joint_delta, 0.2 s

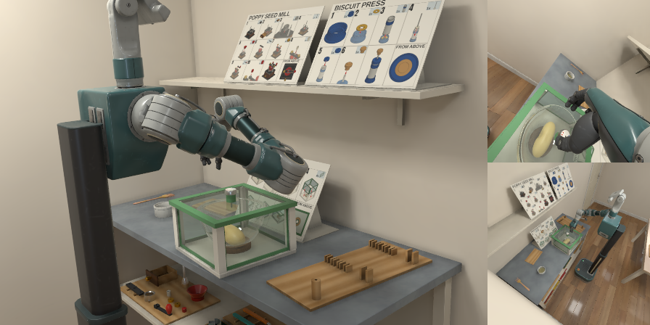R joints 58 18 -61 118 67 -80 0, 380 138 333, 3 2 -100, 7 100 3, 60, tips 15 9 124, 24 84 125, 6 84 125, -10 40 66, -22 39 59. Torso joints 906. Base. Camera -510 -1212 710, 59 78 -23, 79 -61 -5

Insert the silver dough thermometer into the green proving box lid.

R501499501504502497505501t500499500i500500500m500500500r500500499l501500499 B500500500
